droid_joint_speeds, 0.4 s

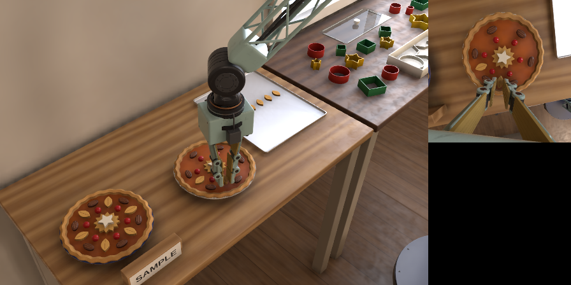R joints 42 51 89 0 40 69, 679 -576 73, 0 0 -100, -94 35 0, 19. Torso joints 155. Camera 1292 67 998, -49 -55 -67, -74 67 -1

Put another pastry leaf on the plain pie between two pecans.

[0.00, 0.03, 0.00, 0.00, -0.03, 0.00, 0.86, 0.000]
